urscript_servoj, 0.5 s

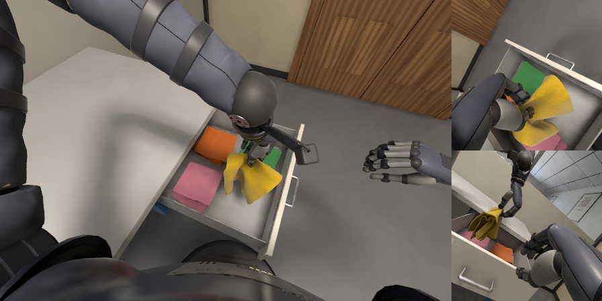R joints -6 111 -33 110 20 61 47, 371 -312 883, 19 62 -77, 23 73 64, 20, tips 15 29 125, 21 64 126, 4 64 125, -12 65 122, -28 67 109. L joints 128 11 -117 124 91 -52 72, 353 -22 888, -19 24 -95, -76 58 29, 1, tips 17 -45 122, 21 -61 125, 4 -60 125, -13 -56 122, -28 -57 109. Torso joints 573. Base. Head 8 56. Camera 120 10 1272, 56 8 -83, 14 -99 0
servoj([-0.1088, 1.9290, -0.5838, 1.9243, 0.3423, 1.0575, 0.8252]) # right
rq_move(201) # right
set_thumb([0.015, 0.029, 0.125]) # right
set_index([0.021, 0.064, 0.126]) # right
set_middle([0.004, 0.064, 0.125]) # right
set_ring([-0.012, 0.065, 0.122]) # right
set_little([-0.028, 0.067, 0.109]) # right
servoj([2.2376, 0.1865, -2.0351, 2.1718, 1.5898, -0.9054, 1.2578]) # left
rq_move(253) # left
set_thumb([0.017, -0.045, 0.122]) # left
set_index([0.021, -0.061, 0.125]) # left
set_middle([0.004, -0.060, 0.125]) # left
set_ring([-0.013, -0.056, 0.122]) # left
set_little([-0.028, -0.057, 0.109]) # left
set_torso([0.573])
set_base([0.000, 0.000, 0.0000])
set_head([0.1403, 0.9749])

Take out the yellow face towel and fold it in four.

servoj([-0.1094, 1.9291, -0.5816, 1.9240, 0.3421, 1.0568, 0.8271]) # right
rq_move(202) # right
set_ring([-0.012, 0.066, 0.122]) # right
set_little([-0.027, 0.067, 0.109]) # right
servoj([2.1326, 0.1394, -2.0321, 2.3025, 1.4654, -0.9885, 1.5308]) # left
rq_move(255) # left
set_thumb([0.019, -0.067, 0.109]) # left
set_index([0.020, -0.044, 0.118]) # left
set_middle([0.004, -0.052, 0.122]) # left
set_ring([-0.013, -0.055, 0.122]) # left
set_little([-0.028, -0.058, 0.109]) # left
set_base([0.000, 0.000, -0.0006])
